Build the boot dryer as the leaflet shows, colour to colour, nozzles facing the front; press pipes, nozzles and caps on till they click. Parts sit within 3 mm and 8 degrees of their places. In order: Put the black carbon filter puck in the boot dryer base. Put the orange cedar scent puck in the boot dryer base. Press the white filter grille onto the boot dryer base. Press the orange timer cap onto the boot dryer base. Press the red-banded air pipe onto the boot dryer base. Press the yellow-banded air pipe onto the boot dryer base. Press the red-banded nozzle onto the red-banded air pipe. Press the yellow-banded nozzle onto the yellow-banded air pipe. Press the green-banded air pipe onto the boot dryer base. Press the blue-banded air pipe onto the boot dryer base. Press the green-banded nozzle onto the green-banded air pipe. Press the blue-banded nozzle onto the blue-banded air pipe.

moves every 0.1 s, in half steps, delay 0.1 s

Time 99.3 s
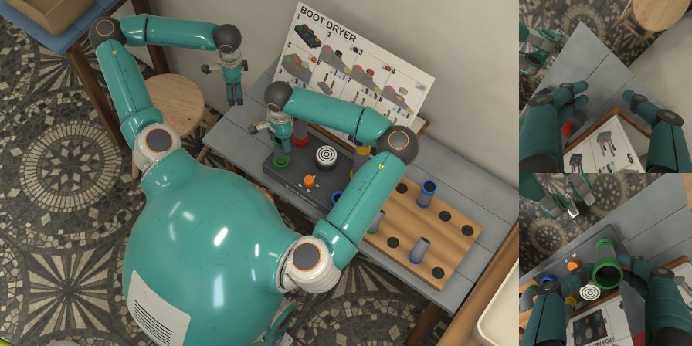C563 R488879462499600503464497593028t500478644i512523646m488523646e553820424 L456885509500600500498500600050t500534645i512467646m488467647e382819508

R500524500
R500524500e498502502
R500522500e498502502
R500520500t500533483m500469486e500510502
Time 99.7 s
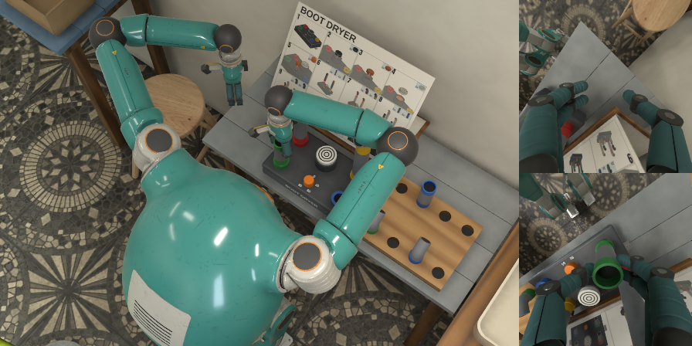C563 R487884462499600503464497593028t500478644i512522646m488523646e553822424 L456885509500600500498500600050t500534645i512467646m488467647e382819508

R500526500
R502530500t500534482i500471488m500471488
R500532500
hold
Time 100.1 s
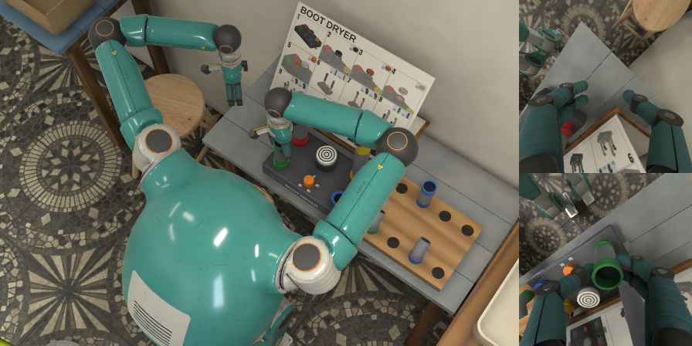C563 R487885462499600504464496593028t500478644i512522645m488523646e553822424 L456885509500600500498500600050t500534645i512467646m488467647e382819508

R500532500498500498500
hold
hold
R502518500
R502506500
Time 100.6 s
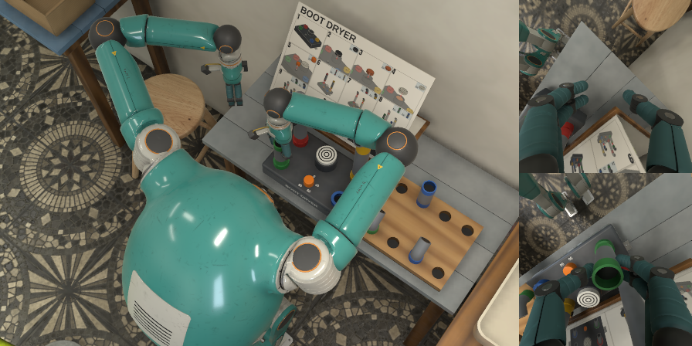C563 R487885462499600504464496593028t500478643i512522645m488523645e553822424 L456885509500600500498500600050t500534645i512467646m488467647e382819508

R500500500
R500498500
R500496500
hold
hold
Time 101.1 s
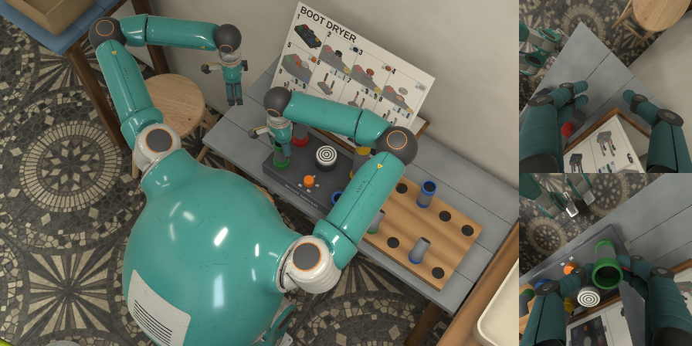C563 R487884462499600503464497593028t500478644i512522646m488523646e553822425 L456885509500600500498500600050t500534645i512467646m488467647e382819508

R500500500t500519493i500485495m500485495
Rt500501500i500499500m500499500
Rt500499500i500501500m500501500
Rt500498500i500502500m500502500
Rt500497500i500503500m500503500
Rt500493500i500508500m500507500
Rt500492501i500508500m500507500
hold
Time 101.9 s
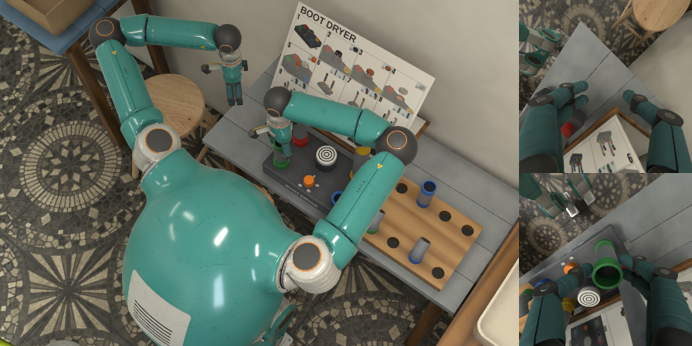C563 R487884462500600503464497593039t500472644i512527646m488528646e553822425 L456885509500600500498500600050t500534645i512467646m488467647e382819508

R500498500
R500482500
R500462500
R500452496
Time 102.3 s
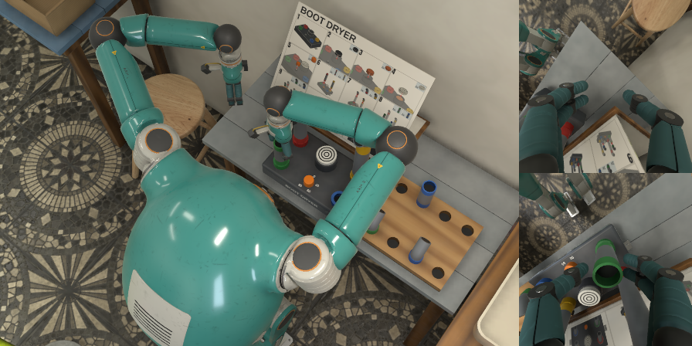C563 R487883462499600503464497593049t500466645i512533646m488533646e553821424 L456885509500600500498500600050t500534645i512467646m488467647e382819508

R502452488
R509460466
R523472442
R543484425e555484443
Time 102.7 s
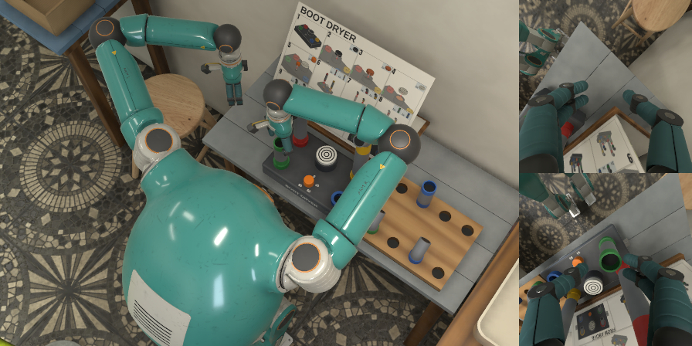C563 R488873459499600503464497593050t500466645i512533646m488533646e554815422 L456885509500600500498500600050t500534645i512467646m488467647e382819508

R563492421t500499500i500501500m500501500
R575498427
R583502435t500499500
R587504442
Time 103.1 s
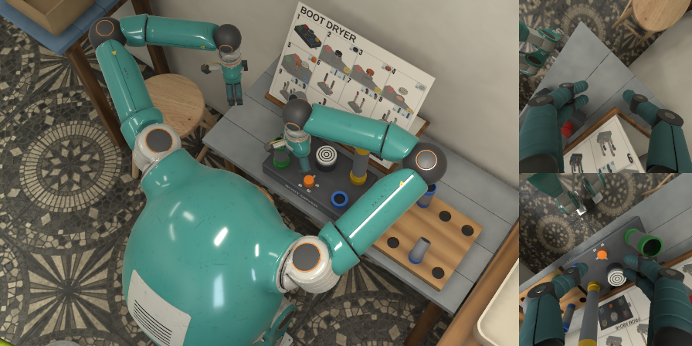C563 R500870443499600504464496593051t500466645i512534646m488533646e567814407 L456885509500600500498500600050t500534645i512467646m488467647e382819508

R591506446
R595506452
R597508458e534508387
R597508466496498500500e522506394
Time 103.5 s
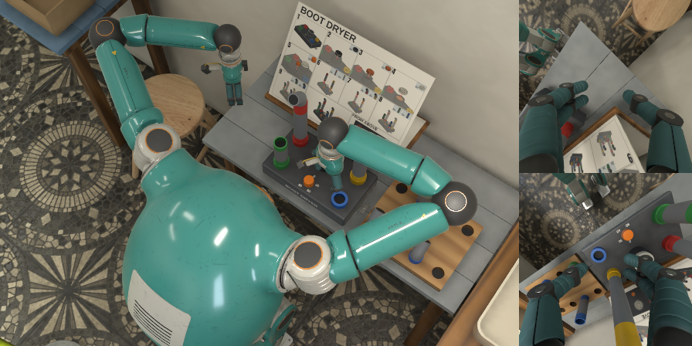C563 R520871431499600504464496593051t500465645i512534646m488534646e580817384 L456885509500600500498500600050t500534645i512467646m488467647e382819508

R599508470e512506400
R602508476498500498500
R604510482
R604510488
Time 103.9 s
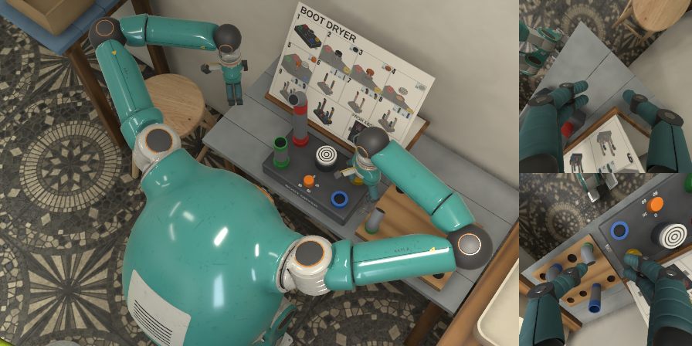C563 R542873425499600502464498593051t500465645i512534646m488534646e583818361 L456885509500600500498500600050t500534645i512467646m488467647e382819508

R604510494498500498500
R606510502
R604512510
R596514522
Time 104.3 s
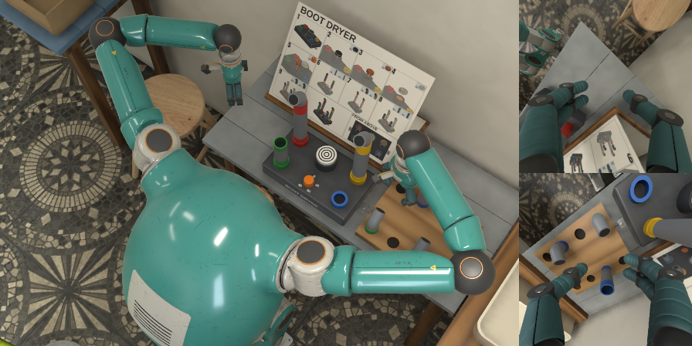C563 R564875423500600501464499593051t500465645i512534646m488534646e583820350 L456885509500600500498500600050t500534645i512467646m488467647e382819508

R587514532498500498500
R565514535e509510536
R541514531e505504532
R518514522
